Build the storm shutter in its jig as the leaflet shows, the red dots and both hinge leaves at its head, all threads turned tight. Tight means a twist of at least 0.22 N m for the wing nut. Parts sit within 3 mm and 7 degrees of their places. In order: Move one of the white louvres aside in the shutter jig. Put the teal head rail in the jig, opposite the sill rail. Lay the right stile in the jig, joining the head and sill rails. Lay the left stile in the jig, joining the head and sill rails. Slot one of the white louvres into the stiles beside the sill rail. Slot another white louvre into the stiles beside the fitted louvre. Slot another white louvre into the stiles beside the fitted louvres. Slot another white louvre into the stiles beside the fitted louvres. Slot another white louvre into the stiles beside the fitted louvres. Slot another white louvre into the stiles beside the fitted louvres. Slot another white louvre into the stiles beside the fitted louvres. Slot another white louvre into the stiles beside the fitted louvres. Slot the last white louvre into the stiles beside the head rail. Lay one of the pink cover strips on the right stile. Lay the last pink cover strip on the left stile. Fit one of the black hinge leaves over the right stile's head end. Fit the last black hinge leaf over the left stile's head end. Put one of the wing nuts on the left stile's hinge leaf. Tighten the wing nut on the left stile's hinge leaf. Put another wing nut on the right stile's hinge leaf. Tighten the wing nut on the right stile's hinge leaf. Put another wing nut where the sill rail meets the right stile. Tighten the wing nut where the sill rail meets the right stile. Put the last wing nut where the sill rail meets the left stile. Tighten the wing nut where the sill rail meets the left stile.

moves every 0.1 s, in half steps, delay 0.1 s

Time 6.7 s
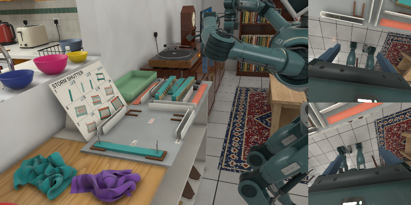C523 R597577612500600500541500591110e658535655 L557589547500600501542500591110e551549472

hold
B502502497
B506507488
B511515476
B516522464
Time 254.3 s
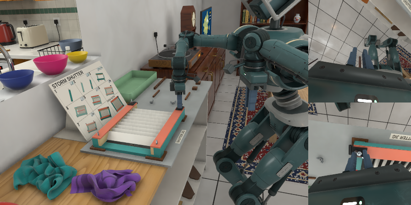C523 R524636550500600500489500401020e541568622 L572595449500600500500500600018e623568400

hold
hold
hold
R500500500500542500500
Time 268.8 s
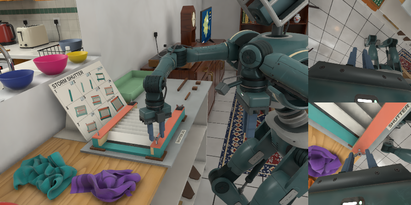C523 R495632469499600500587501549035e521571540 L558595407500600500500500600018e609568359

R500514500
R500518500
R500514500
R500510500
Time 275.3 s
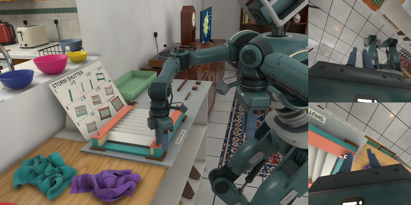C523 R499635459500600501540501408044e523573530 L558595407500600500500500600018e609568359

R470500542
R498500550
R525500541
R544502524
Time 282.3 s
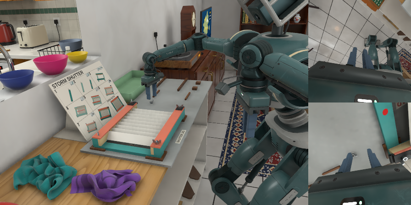C523 R488639593499600499443499418046e558571618 L558595407500600500500500600018e609568359

R497516547500496500500
R497512524
hold
R499502502
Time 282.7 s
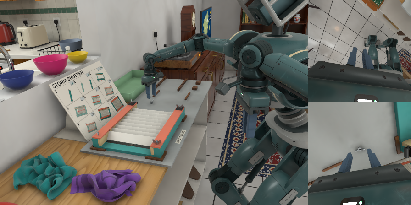C523 R487642602499600499445499416046e560572619 L558595407500600500500500600018e609568359

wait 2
R500506500
R498512499500502500500
R498520499500504500500
R498526499500504500500
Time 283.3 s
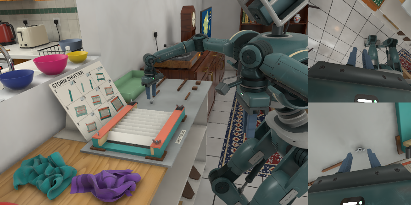C523 R487643602499600499445499417046e560573618 L558595407500600500500500600018e609568359

R500528500
R501528498500502500500
R501522498
R500514500
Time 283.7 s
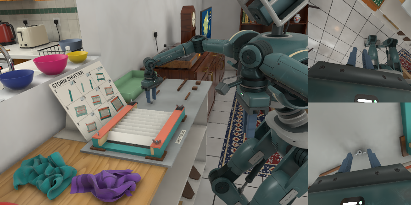C523 R487649602499600499443499418046e559574618 L558595407500600500500500600018e609568359

hold
R500502500
R500500500500500500460
R500500500500500500460
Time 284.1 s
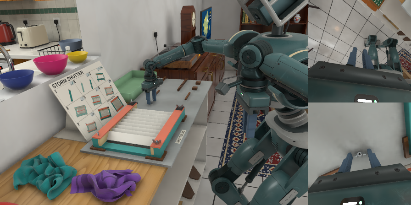C523 R487651602499600499443499418046e558575617 L558595407500600500500500600018e609568359

R500500500500500500460
R500500500500500500464
hold
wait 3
R500492500
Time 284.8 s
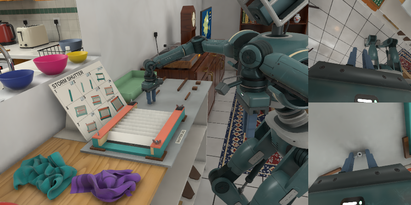C523 R487651602499600499443499418035e558575617 L558595407500600500500500600018e609568359

R498482496500496500500
R494470480500486500500
R487466460500472500500
R477466433500454500500
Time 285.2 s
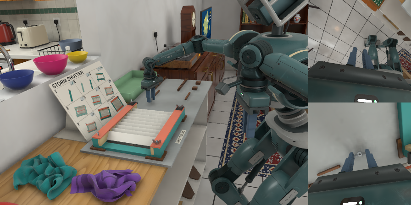C523 R486646599499600499449499414035e558574617 L558595407500600500500500600018e609568359

R469470411500440500500
R468474399500430500500e444488462
R465476395500426500500
R463474394500426500500
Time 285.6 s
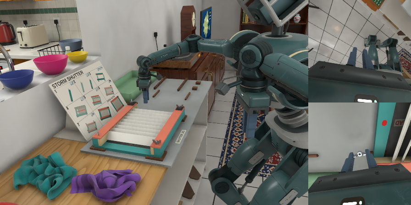C523 R480640580499600499492499400035e550572612 L558595407500600500500500600018e609568359

R466476393500428500500
R464476392500426500500
R465476395500426500500
R464476392499426502500
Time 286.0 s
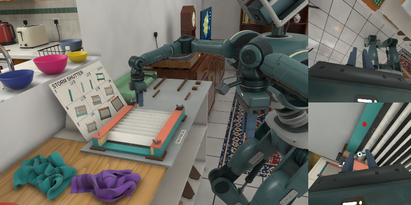C523 R472635558500600500544500410035e538571600 L558595407500600500500500600018e609568359

R465476395499426502500
R463476394500426500500
R465476395500428500500
R468476399499430502500
